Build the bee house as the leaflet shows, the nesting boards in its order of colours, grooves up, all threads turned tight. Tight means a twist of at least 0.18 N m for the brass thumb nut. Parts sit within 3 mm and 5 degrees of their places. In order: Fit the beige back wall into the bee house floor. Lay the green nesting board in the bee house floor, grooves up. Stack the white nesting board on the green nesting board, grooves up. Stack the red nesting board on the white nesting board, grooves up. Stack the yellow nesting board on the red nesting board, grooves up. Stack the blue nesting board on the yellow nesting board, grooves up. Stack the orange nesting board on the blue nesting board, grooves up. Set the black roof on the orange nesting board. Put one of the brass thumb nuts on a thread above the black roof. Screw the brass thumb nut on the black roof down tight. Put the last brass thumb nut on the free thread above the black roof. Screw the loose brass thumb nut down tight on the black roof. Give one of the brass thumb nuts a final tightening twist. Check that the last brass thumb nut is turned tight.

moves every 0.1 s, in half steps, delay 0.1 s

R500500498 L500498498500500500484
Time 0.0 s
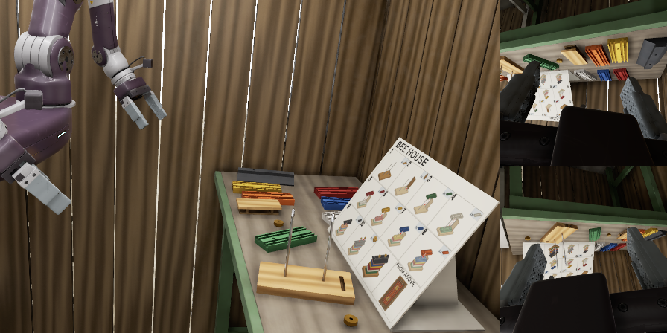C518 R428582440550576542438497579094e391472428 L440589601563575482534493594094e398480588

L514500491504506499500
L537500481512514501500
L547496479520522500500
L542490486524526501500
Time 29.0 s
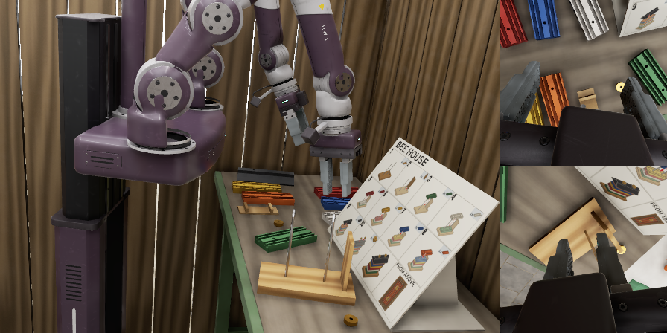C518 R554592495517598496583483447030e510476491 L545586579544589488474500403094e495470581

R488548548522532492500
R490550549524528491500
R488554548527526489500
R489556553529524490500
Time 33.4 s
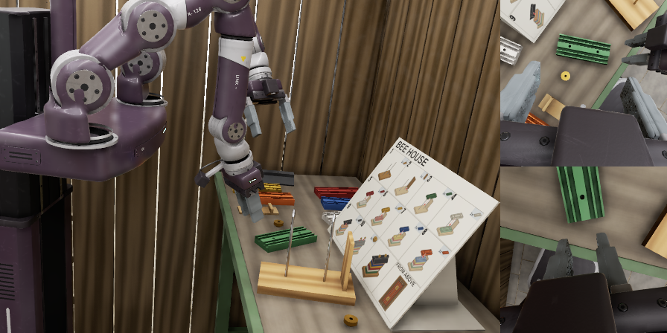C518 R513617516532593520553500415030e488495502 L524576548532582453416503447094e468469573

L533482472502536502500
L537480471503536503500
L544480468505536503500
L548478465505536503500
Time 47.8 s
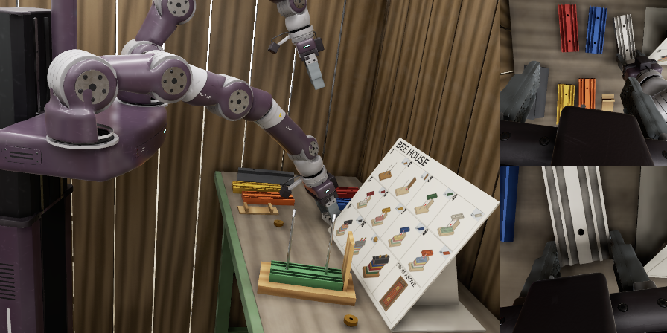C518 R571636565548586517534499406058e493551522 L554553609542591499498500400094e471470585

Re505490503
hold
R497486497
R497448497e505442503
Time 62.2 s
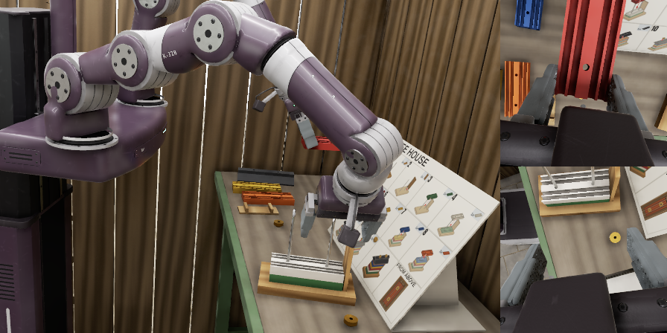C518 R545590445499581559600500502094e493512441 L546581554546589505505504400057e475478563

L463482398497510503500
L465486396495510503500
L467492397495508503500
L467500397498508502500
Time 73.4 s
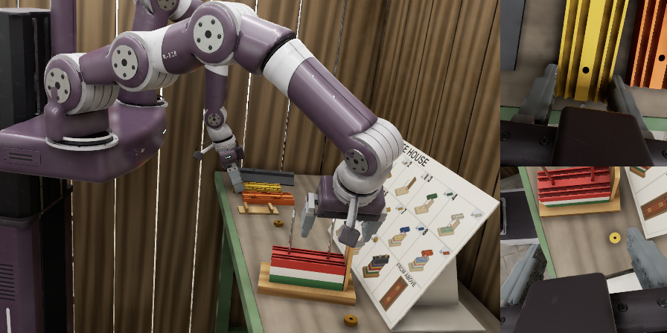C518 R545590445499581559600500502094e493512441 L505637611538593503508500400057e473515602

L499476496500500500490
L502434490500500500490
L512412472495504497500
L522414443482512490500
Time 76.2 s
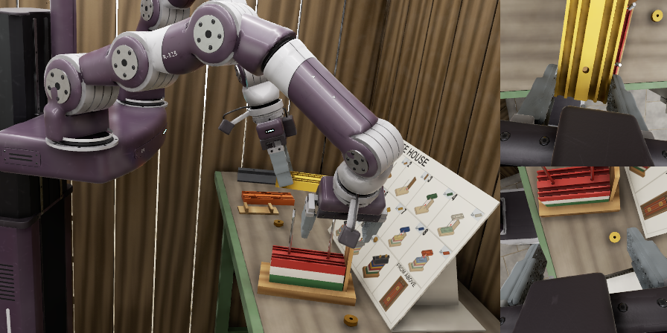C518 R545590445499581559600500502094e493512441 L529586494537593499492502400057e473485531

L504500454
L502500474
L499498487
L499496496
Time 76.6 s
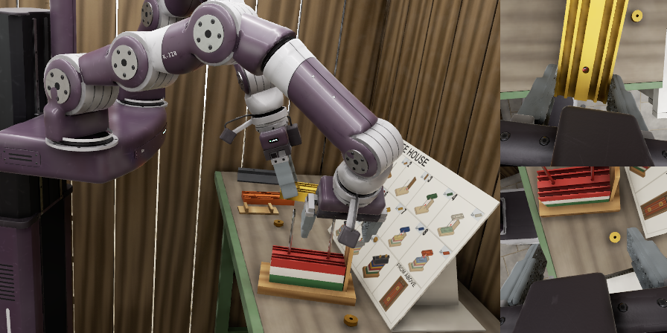C518 R545590445499581559600500502094e493512441 L530587482537593498492501400057e474490525

hold
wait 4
L497496503
hold
L497498503
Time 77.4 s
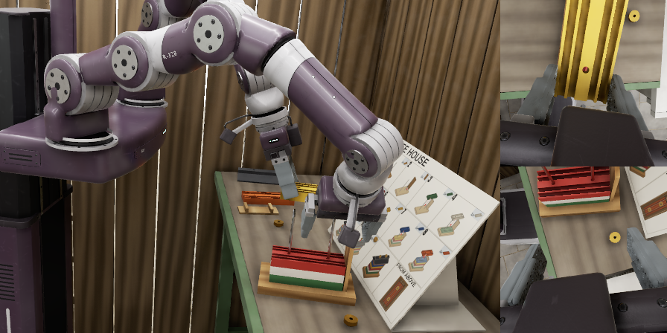C518 R545590445499581559600500502094e493512441 L530587481538593498491501400057e474490525

hold
hold
L496512507497502497500
L495526513
L495528513497500497500
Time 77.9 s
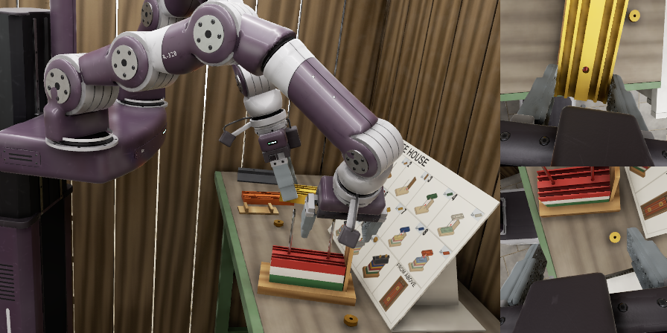C518 R545590445499581559600500502094e493512441 L530589481538592496491500400057e474490525

L496522507
L497516505
L497512503
L498510502
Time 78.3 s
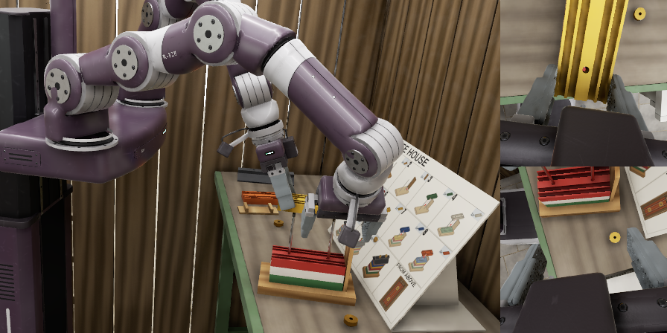C518 R545590445499581559600500502094e493512441 L530594483539592495491499400057e475492524

L498508502
L497510503
hold
hold
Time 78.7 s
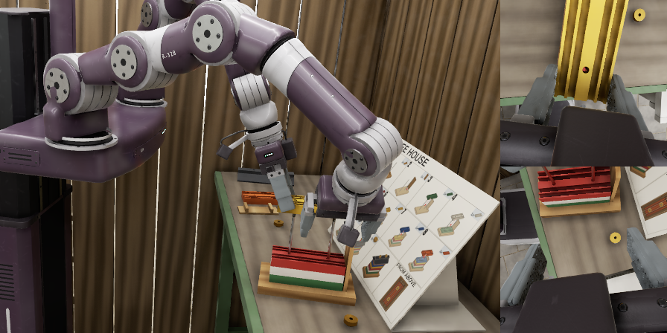C518 R545590445499581559600500502094e493512441 L530594483540591495491498400057e475492523

L497492503
L497474503
L500460502
L497458503
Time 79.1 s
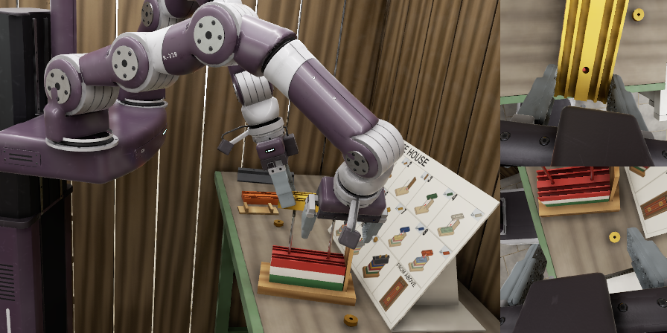C518 R545590445499581559600501502094e493512441 L530591482539592495491499400057e475491524

L495474503
L498490502
hold
hold
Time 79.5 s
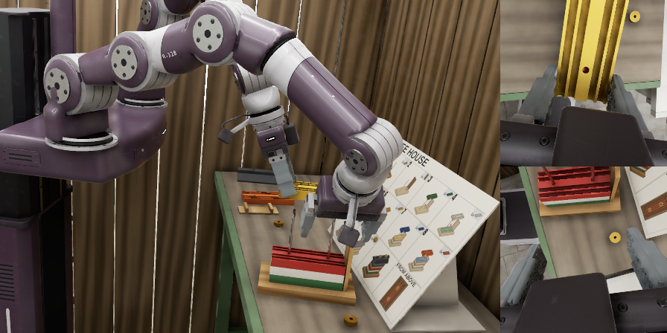C518 R545590445499581559600500502094e493512441 L530587483539592495491499400057e473488526

L500518502500500502500
L499536504
L499532504
L498522502500500500500
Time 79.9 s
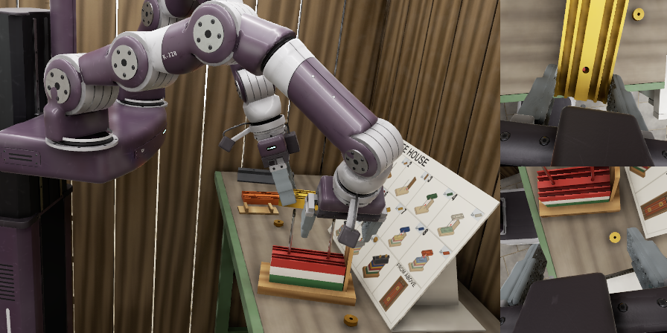C518 R545590445499581559600500502094e493512441 L530592483538592496491499400057e475491525

L498514502
L498512502
L497510503
L497510503502502502500
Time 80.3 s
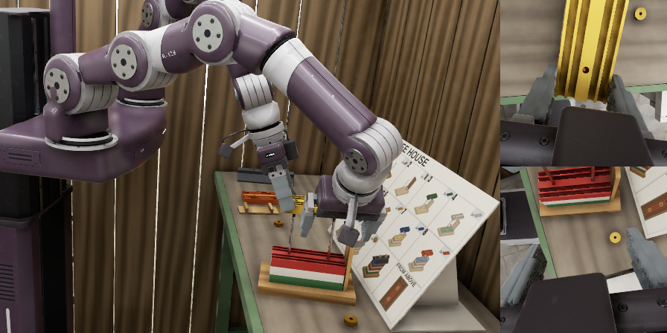C518 R545590445499581559600500502094e493512441 L530594482539592495491499400057e476493524

hold
hold
L497500503
L497490503
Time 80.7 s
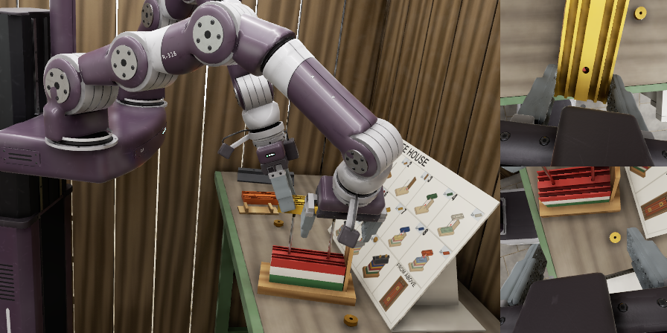C518 R545590445499581559600500502094e493512441 L530595482538592495490499400057e476493524

L500492502
L502500502
L499508504
L497510503
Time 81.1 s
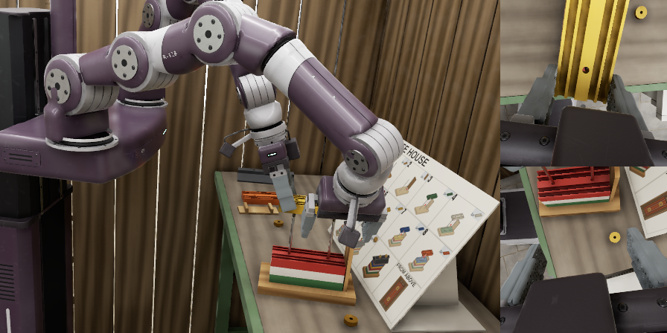C518 R545590445499581559600500502094e493512441 L530594482537593496490499400057e476493524

L497510503
hold
hold
hold
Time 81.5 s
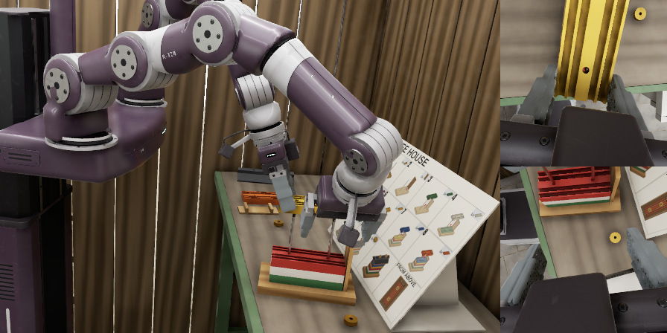C518 R545590445499581559600500502094e493512441 L530595482539592495490499400057e476493524

L497502503
L497494503
L495490503
L493490505
L491498504
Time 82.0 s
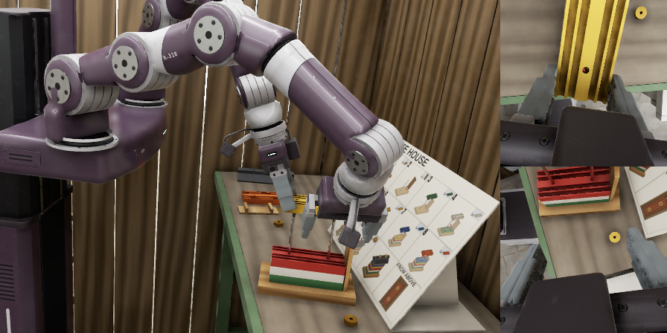C518 R545590445499581559600501502094e493512441 L530594482537593496490499400057e476492524

L495506503
L500510502
L500510502
L498510502
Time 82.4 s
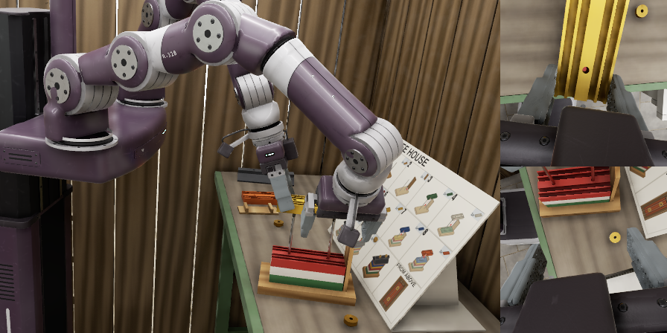C518 R545590445499581559600500502094e493512441 L530595483538592496490499400057e476492524

hold
hold
L498498502
L499490504
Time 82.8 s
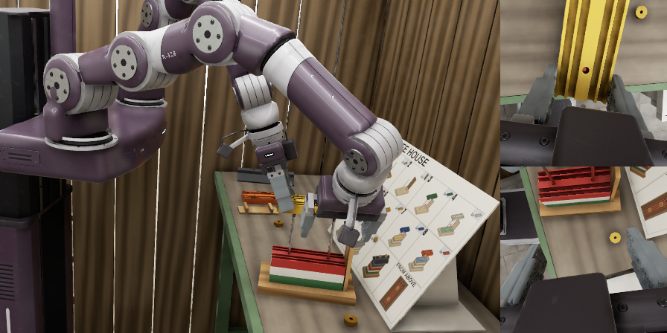C518 R545590445499581559600500502094e493512441 L530595483538592495491499400057e476493524

L501492504
L501500506
L499508506
L497510503
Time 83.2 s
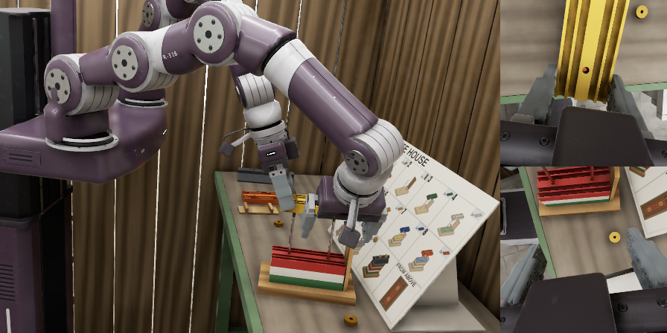C518 R545590445499581559600500502094e493512441 L530594483537593496490499400057e476492524

L498510502
hold
hold
L498500502
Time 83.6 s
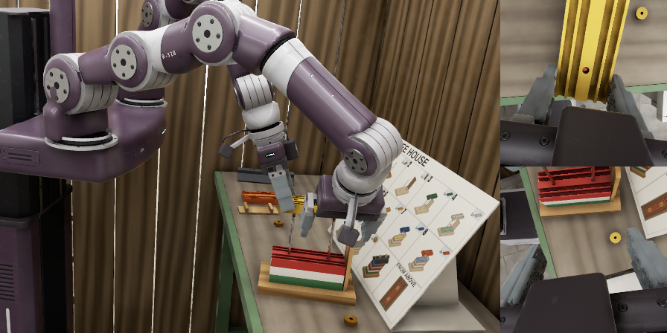C518 R545590445499581559600500502094e493512441 L530595483539592495490499400057e476493524

L498492502
L498490500
L497490497
L496498499
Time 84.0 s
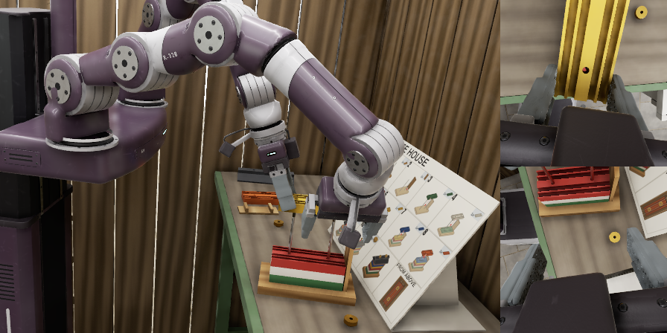C518 R545590445499581559600501502094e493512441 L530594483537593496490499400057e476492524

L498506502
L500510502
L500510502
L497510503
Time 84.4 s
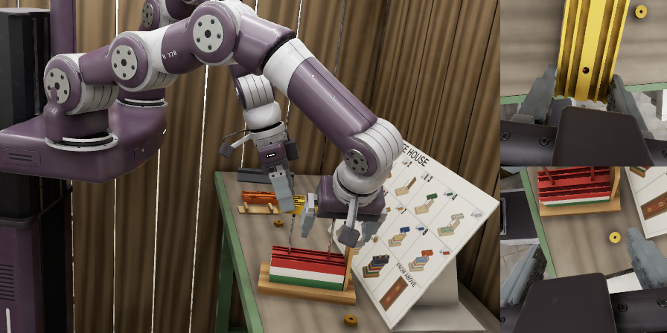C518 R545590445499581559600500502094e493512441 L530595482538593496490499400057e476493523

hold
hold
L497500503
L497492503
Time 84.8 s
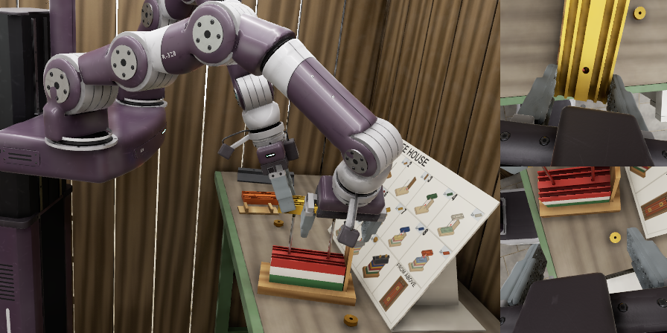C518 R545590445499581559600500502094e493512441 L530595482538592495490499400057e476493523

L499490506
L500490508
L500498508
L499506506
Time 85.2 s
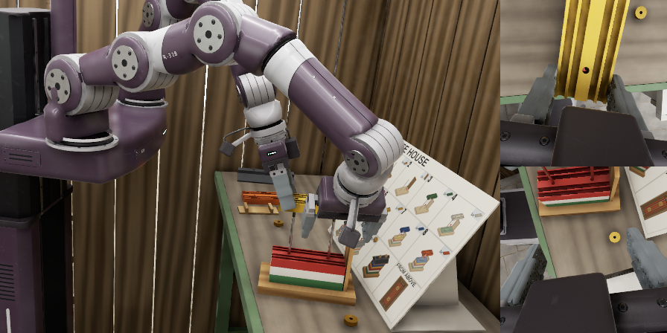C518 R545590445499581559600500502094e493512441 L530594483537593496490499400057e476492524

L499510504
L500510502
hold
hold
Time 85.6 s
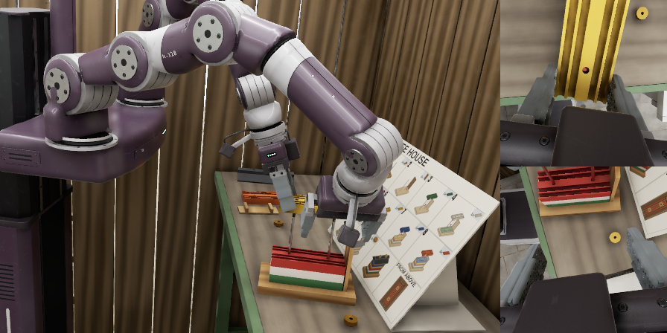C518 R545590445499581559600500502094e493512441 L531595483538592495490499400057e476493524

hold
L500500502
L498490502
L494488499
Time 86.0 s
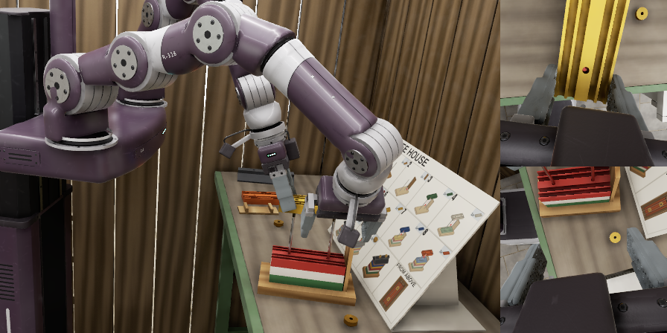C518 R545590445499581559600500502094e493512441 L531595483538592495490499400057e476493524

L490492498
L492500500
L494506501
L498510500
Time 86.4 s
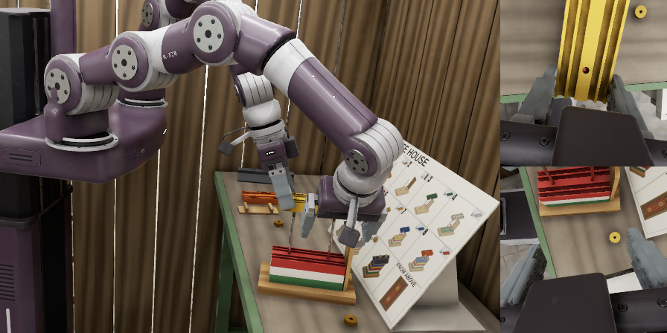C518 R545590445499581559600500502094e493512441 L530594482538593496490499400057e475492524

L500510502
L497510503
hold
hold
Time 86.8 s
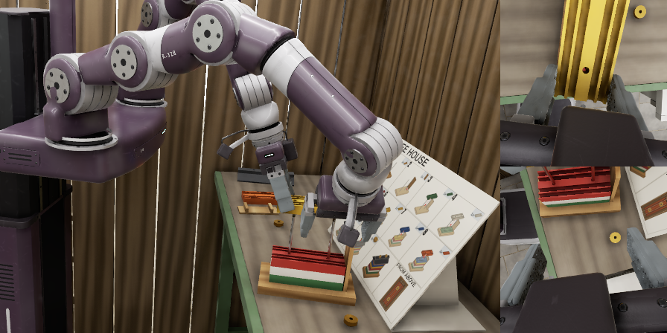C518 R545590445499581559600500502094e493512441 L530595482539592495490499400057e476493523

L497500503
L497492503
L502488502
L506490501
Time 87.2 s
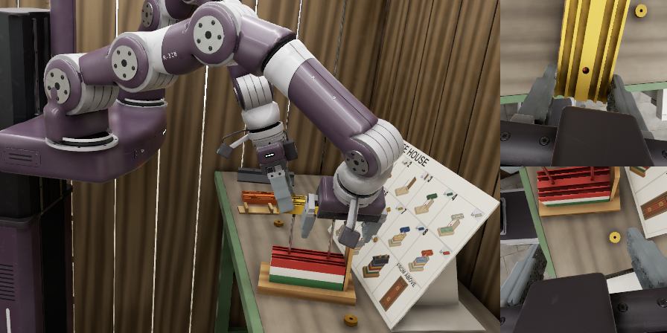C518 R545590445499581559600501502094e493512441 L530594482537593496490499400057e476493524

L503500503
L500506502
L498510502
L498510502
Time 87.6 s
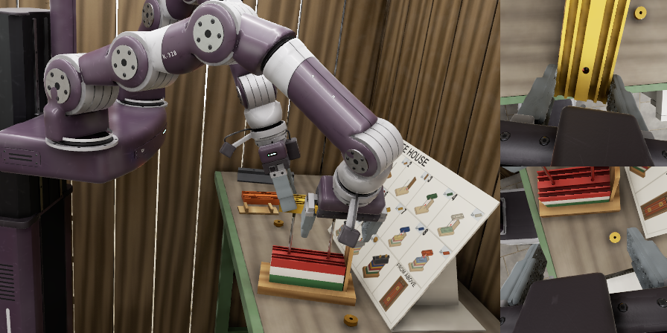C518 R545590445499581559600500502094e493512441 L531594482537593496490499400057e476493524

hold
hold
hold
L497500503
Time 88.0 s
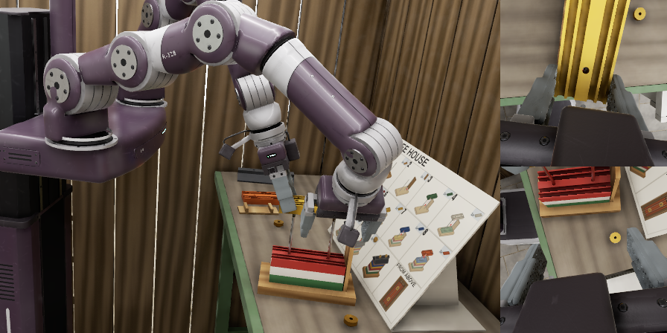C518 R545590445499581559600500502094e493512441 L531595482538592495490499400057e476493523

L497490503
L494488507
L492492510
L492500509
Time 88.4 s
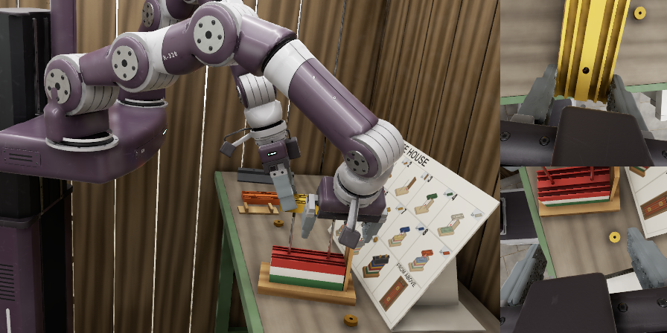C518 R545590445499581559600500502094e493512441 L530594482537593496490499400057e476492524

L497506505
L499510504
L500510502
L498508502
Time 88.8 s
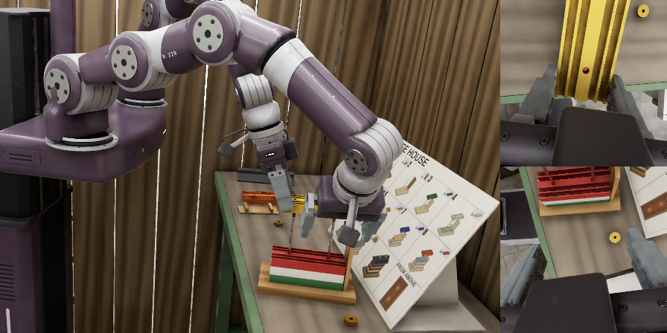C518 R545590445499581559600500502094e493512441 L530595483538593496490499400057e476492524

hold
hold
L497496503
L498482502
